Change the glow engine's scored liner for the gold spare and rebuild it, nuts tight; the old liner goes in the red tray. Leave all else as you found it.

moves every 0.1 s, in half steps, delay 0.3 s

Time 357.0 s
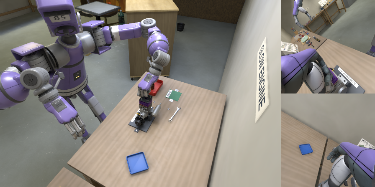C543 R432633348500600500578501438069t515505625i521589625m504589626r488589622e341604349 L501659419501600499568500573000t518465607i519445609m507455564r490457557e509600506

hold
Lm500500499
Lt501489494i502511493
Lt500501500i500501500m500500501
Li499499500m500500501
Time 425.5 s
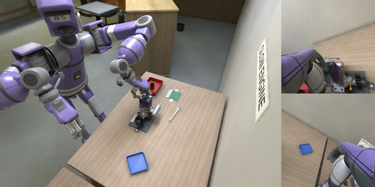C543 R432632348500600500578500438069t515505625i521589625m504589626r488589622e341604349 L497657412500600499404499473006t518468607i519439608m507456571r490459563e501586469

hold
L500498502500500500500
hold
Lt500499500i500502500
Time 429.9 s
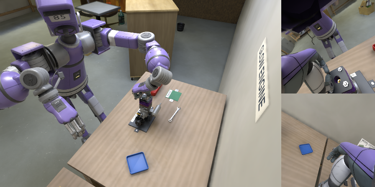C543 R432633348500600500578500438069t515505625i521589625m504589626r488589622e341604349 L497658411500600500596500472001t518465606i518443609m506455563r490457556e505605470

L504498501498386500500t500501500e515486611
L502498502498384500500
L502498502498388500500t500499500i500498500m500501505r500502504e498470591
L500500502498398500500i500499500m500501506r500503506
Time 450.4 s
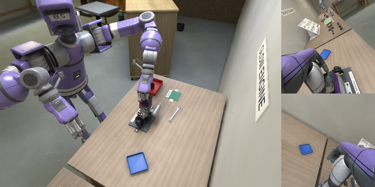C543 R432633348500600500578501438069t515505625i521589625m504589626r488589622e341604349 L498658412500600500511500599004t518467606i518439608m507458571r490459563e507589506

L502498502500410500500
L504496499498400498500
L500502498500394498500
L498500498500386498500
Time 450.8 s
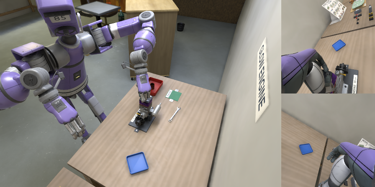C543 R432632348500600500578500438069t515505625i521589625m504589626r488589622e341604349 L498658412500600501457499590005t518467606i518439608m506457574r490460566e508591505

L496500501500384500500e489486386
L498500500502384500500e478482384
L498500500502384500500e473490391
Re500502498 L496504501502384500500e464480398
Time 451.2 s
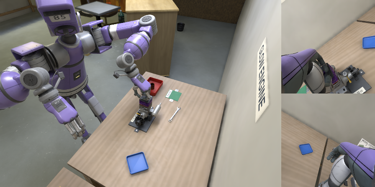C543 R432633348500600500578501438069t515505625i521589625m504589626r488589622e341604349 L498658412500600499405500533005t518467606i518439608m506457574r490460566e507590486

L496506501502384500500e453468405
L498502498502404500500e460474429
L498502498502450500500
hold
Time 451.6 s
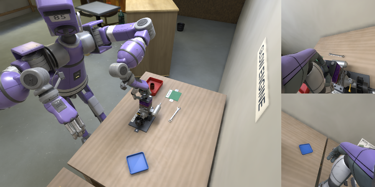C543 R432632348500600500578500438069t515505625i521589625m504589626r488589622e341604349 L497658412500600499412500452005t518467606i518439608m506457574r490460566e500586466

hold
hold
L500502500t500495500i501506499
L500502502500502502500
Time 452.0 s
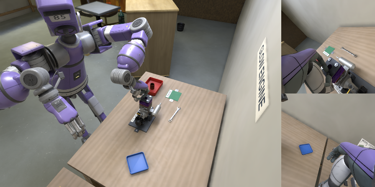C543 R432633348500600500578500438069t515505625i521589625m504589626r488589622e341604349 L497659412500600500425501433005t518467606i518439608m506457574r490460566e498585461

hold
L502500502498504500500t500502500i499500500
L502500500500516500500t500499498i500503498r500500499
L502502500500532500500t500498498m500500498r500500498
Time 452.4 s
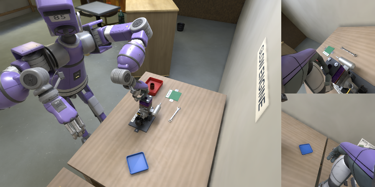C543 R432633348500600500578500438069t515505625i521589625m504589626r488589622e341604349 L497659412500600500425500434000t518465607i519443608m506457574r490460566e498585462

L502502502500564500500t500497498i501504498m500500497r500500497
L502500502500594500500t500497499m500500497r500500497e518480560
L502500500500610500500t500496499m500500497
L502500500500612500500t500495498i500504498m500500497r500499498e522490588
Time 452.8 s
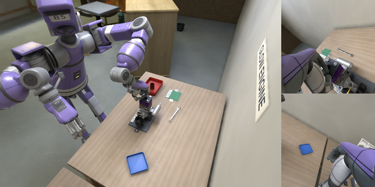C543 R432633348500600500578501438069t515505625i521589625m504589626r488589622e341604349 L497659412500600500411500455000t518465606i519444607m506456572r490460564e499584466

L502502500500612502500i500505498r500499498
L502502500500614502500t500494497i501506497m500500497r500499498e521508610
L502502500498614500500
L502502498498612500500t500493497i501507497m500499498r500499498e507514594
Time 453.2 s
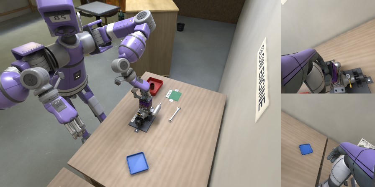C543 R432633348500600500578501438069t515505625i521589625m504589626r488589622e341604349 L498659412500600501406500534000t518465606i519444607m506456568r490459561e504582484

L500502500500596502500t501492496i502508496m500499498r500499498
L500502500500580502500e495492535
L500502500500572502500t501491496i502510495m500500498r500500498
L500502500498568500500e504516514
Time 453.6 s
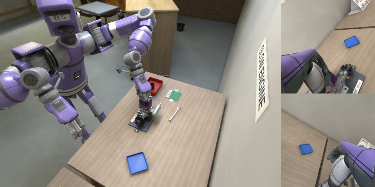C543 R432633348500600500578501438069t515505625i521589625m504589626r488589622e341605349 L498659412500600501457499590000t518465606i519444608m506456566r490458559e506584502

L500502498498566500500e514550514
L500502498500566502500e519572509
L500502498500570502500e518586500
L500502498500582500500e516586482
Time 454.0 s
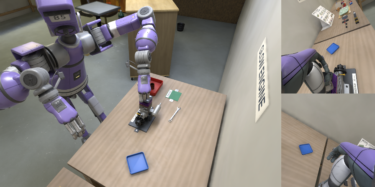C543 R432633348500600500578500438069t515505625i521589625m504589626r488589622e341604349 L498659411501600501505499600000t517464606i520444608m506456564r490458557e506587505

L500502500500596500500
L498504500500604502500m500499499r500499499
L498504500500610502500
L498502500500614502500e494518398
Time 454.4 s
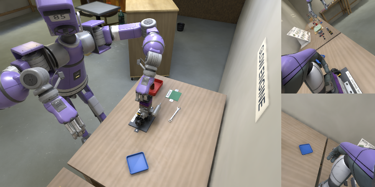C543 R432632348500600500578500438069t515505625i521589625m504589626r488589622e341604349 L498659411501600500560499580000t518464606i520444608m506456564r490458557e510603501

L498502500500612500500
L498502502500616500500e478492394
L498502502502608500500
L498502502502570500500
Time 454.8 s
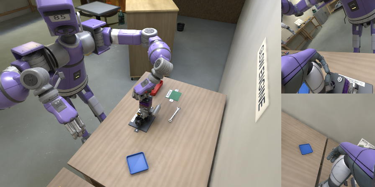C543 R432633348499600500578501438069t515505625i521589625m504589626r488589622e341604349 L497659411500600499599500513000t517464606i520444608m506455563r490457556e509607482

hold
hold
hold
L502502500t502493497i500508496
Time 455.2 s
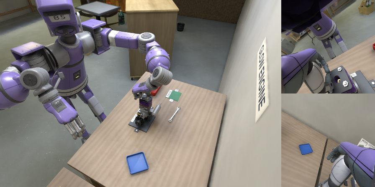C543 R432633348500600500578501438069t515505625i521589625m504589626r488589622e341604349 L497659411499600499592501462000t517464606i520444608m506455563r490457556e505606469

L502502500502496498500t501498499i500503499
L502502500500486498500t500501500i500499500
L504500499500472498500t500502500e509494519
L504498499500438500500t500503500i500498500
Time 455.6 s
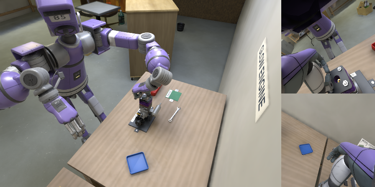C543 R432633348500600500578500438069t515505625i521589625m504589626r488589622e341604349 L497658411500600500593500462000t517465606i519444608m506455563r490457556e505606469

L504496499500404500500t500503500i500497500e523494580
L504496499500388500500
L504498501500382500500t500500501e515488609
L502498502498386500500t500499500i499498500m500501505r500502504
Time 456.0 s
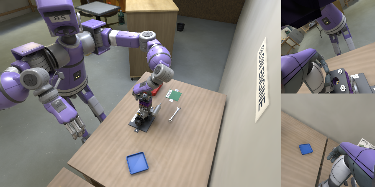C543 R432633348500600500578500438069t515505625i521589625m504589626r488589622e341604349 L497658411501600500600499502004t517467606i520442608m506455563r490457556e508606478

L502498502498386500500m500502507r500503506e499472597
L500498500496396503500m500502507r500503506
L500498500496410501500i499500500m500500506r500501505e490450548
L500498502498418500500m500500504r500500504
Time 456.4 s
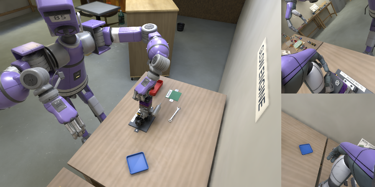C543 R432633348500600500578501438069t515505625i521589625m504589626r488589622e341604349 L498658411501600501565498576004t517467606i519439608m506456567r490459559e510602500

L498498502500424500500r500500503
L498498502500426502500m500500502e493472509
L498500502500422502500r500500501e502506502
L500500502500414500500
